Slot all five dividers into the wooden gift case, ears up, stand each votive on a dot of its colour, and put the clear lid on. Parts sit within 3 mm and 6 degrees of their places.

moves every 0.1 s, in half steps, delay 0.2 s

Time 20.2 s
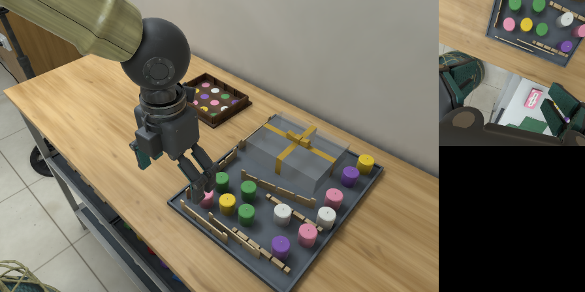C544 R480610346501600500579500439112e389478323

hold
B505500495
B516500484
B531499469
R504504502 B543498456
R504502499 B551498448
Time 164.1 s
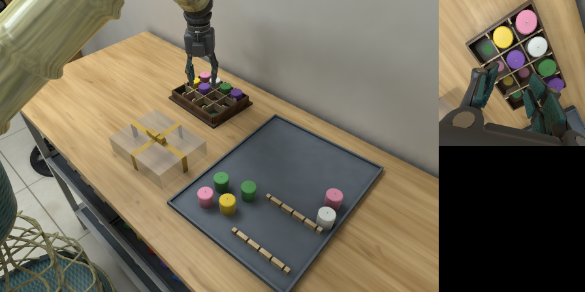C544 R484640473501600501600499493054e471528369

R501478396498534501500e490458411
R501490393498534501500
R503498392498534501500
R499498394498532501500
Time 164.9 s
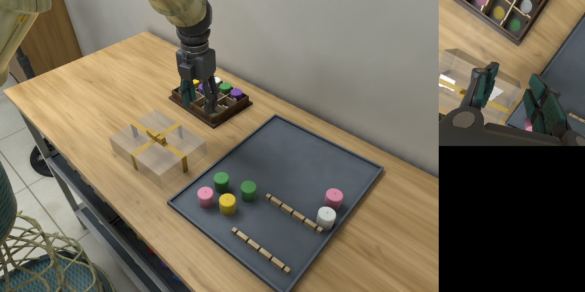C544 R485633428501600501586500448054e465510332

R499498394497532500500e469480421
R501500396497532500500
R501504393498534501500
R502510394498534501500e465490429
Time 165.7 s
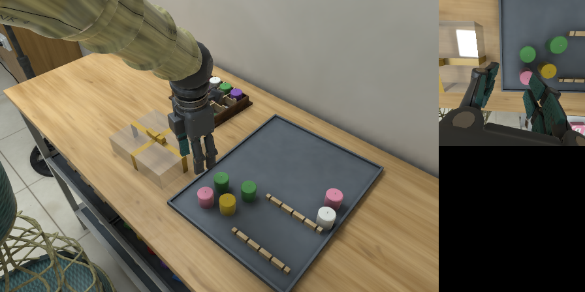C544 R485637382500600501551501414054e452504296

R500544473e515510507
R500532490
R500514497
R499502498
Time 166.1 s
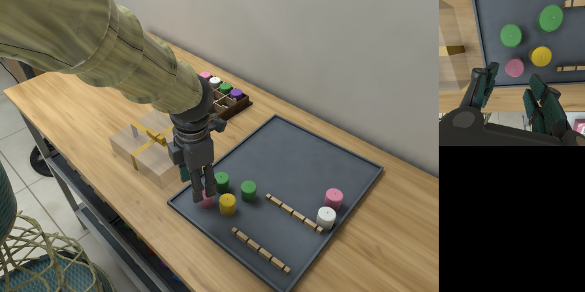C544 R486646373500600501546501411054e452505292

hold
hold
R500514503
R500528503
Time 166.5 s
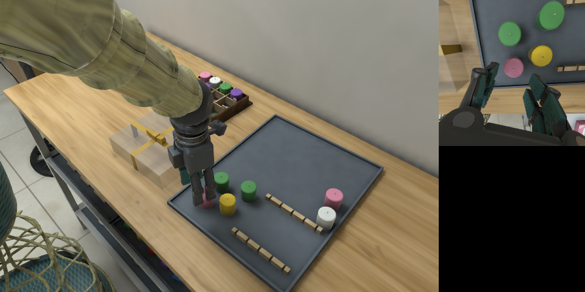C544 R486647372500600500546500411054e453505293

R500528503
R498520501
R497510500500500500500
hold
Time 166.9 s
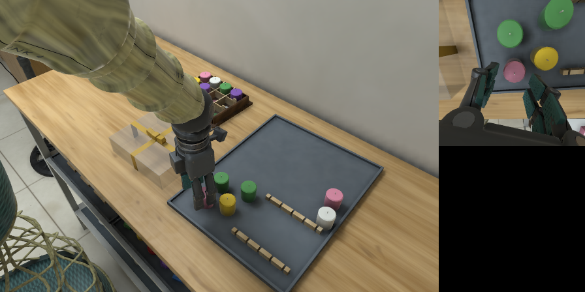C544 R486652373500600500546500411054e455506297

hold
R500498500500500500460
R500498500500500500460
R500500500500500500460
R498500501500500500463
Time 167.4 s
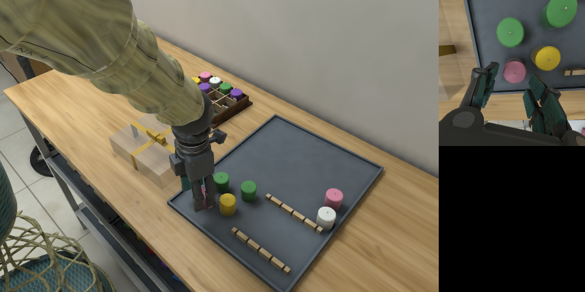C544 R485653372500600500546500411052e456506298

hold
hold
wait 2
R500478500e490498480
R501450502e477492465
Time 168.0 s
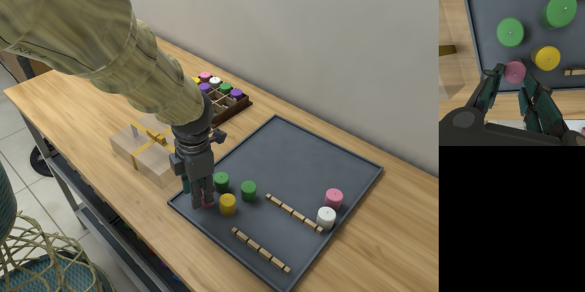C544 R485653372500600500546500411036e456506298

R500424507500498500500e465486459
R499414516500496500500e463486463
R503418538500486500500e478490484
R504428564498476501500e500496510
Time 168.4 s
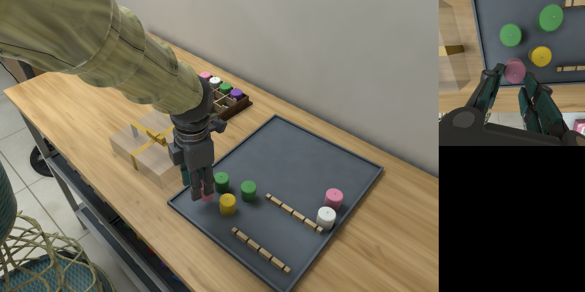C544 R486643373500600501547500412036e451504291

R508448586498470501500
R508466599500466500500
R508482606503466500500
R508492606503466500500e543516573
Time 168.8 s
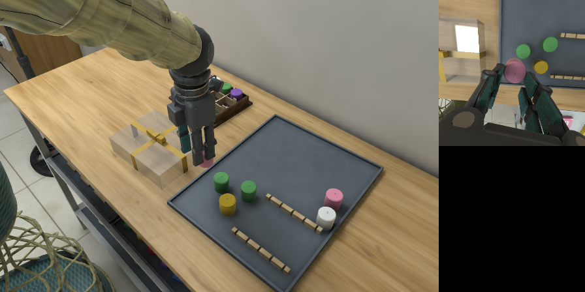C544 R487627385500600500560500420036e449503293

R508498606503466500500e545520576
R509500607502464499500e541520579
R507500609502464499500e536524583
R507502609502466499500e533526582
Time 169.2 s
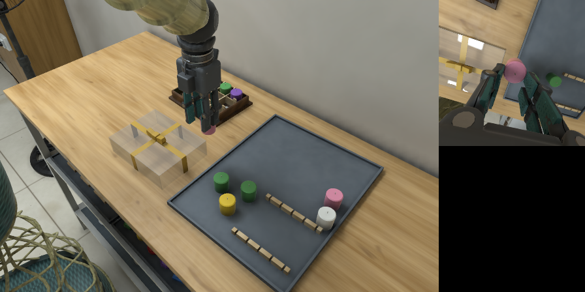C544 R488625408500600500578500438036e458505310

R507502609503466500500
R507502609503466500500
R507504609502464499500
R508508606502464499500
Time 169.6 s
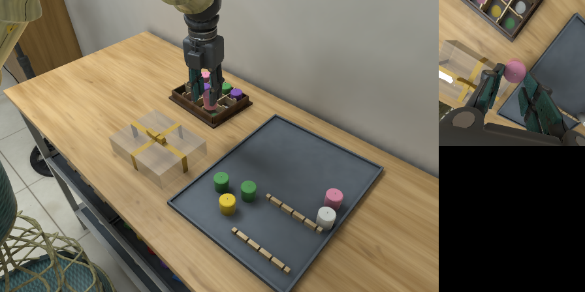C544 R490624431500600500592500461036e465510328

R508518603502466499500e526544583
R508528599503470500500
R507540584503478500500
R503546565502486499500
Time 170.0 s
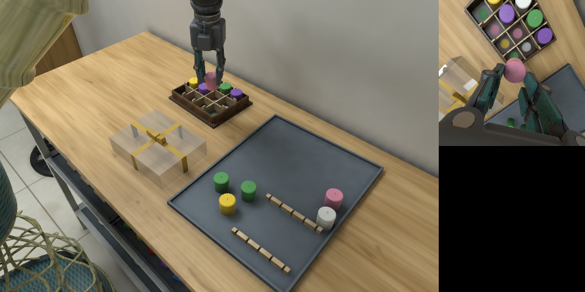C544 R491626454500600500599500486036e470518348

R501546539
R500542517502498499500
R501526504
hold
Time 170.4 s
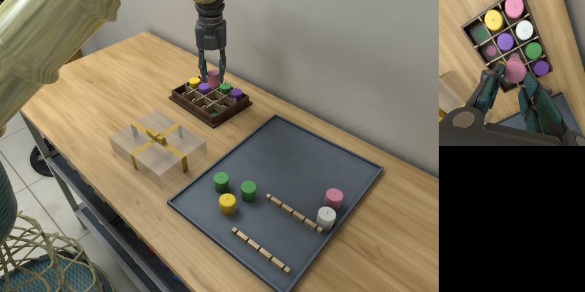C544 R492635469500600500600500498036e472526362

hold
hold
R500514500e507510500
R498528501
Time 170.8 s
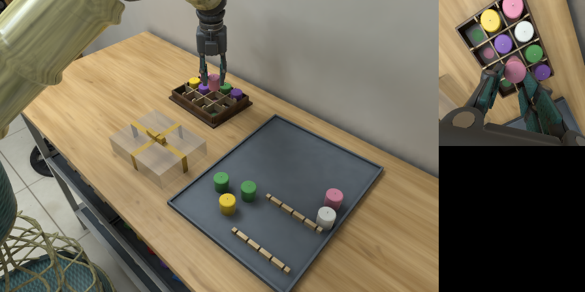C544 R492638469500600501600500498036e473527363

R500538500
R498540501502500499500
R498538501
R500534500
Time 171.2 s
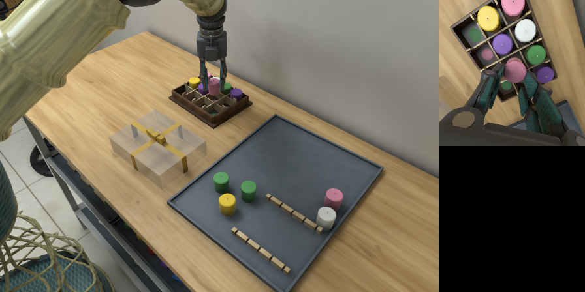C544 R493643470500600501600500498036e474530365

R500526500
R500518500
R500508500
hold
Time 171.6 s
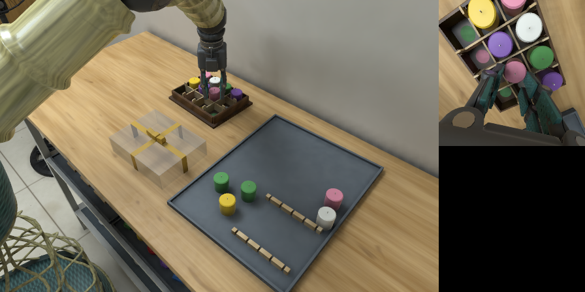C544 R492651470500600501600500498036e475533367

hold
R499502498500500500511
hold
hold
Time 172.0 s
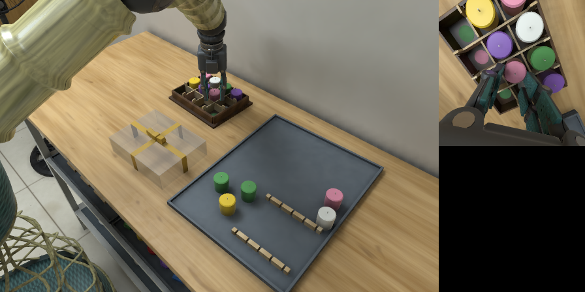C544 R492652470501600502600500498036e476533367

hold
R500488500e502500496
R502466499e498490487
R509450486500500500506e497480472
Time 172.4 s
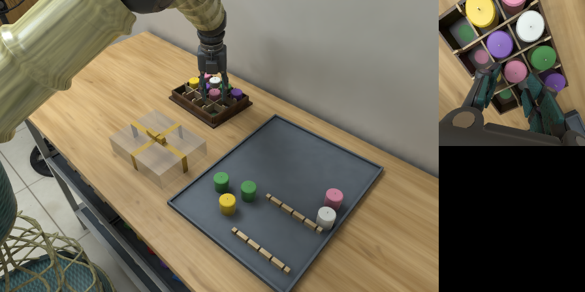C544 R492652470500600502600500498047e476533367

R518448464e500476453
R529456442e506480436
R541470423e509486424
R548480413e513492419
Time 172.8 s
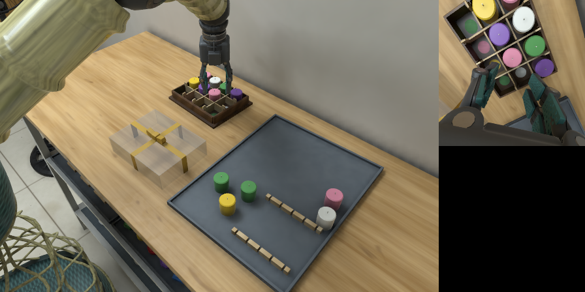C544 R495642464501600502600499498053e475529360

R550490409e514498418
R548494410498498501500e513502419
R548498410e509504421
R550498409e508506422
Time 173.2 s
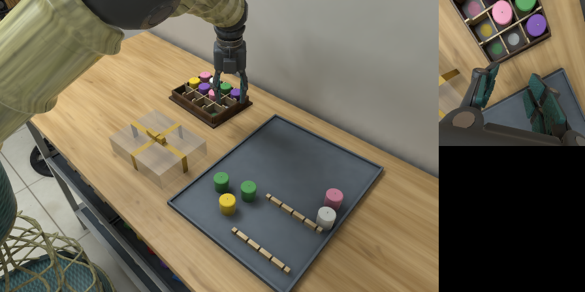C544 R506638445500600502600500498053e478527343

R550500409e508508422
R548500410e505510425
R548500410e502512424
R548500410e500516426
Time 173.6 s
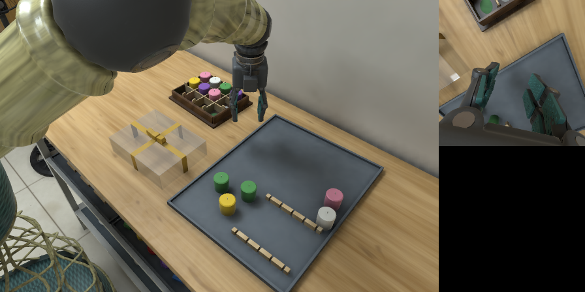C544 R517638425500600502600500499053e480529324

R548498410e500516428
R550498412497498500500e498516430
R550500412e498518432
R550500412e493520433
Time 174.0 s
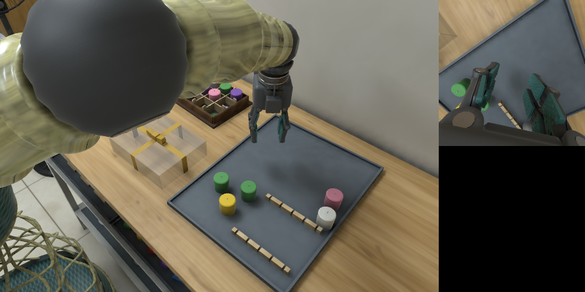C544 R528638405500600501600500499053e480532307

R548500410e492520434
R548500410e491522437
R548500410e491522440
R547504411e492524444
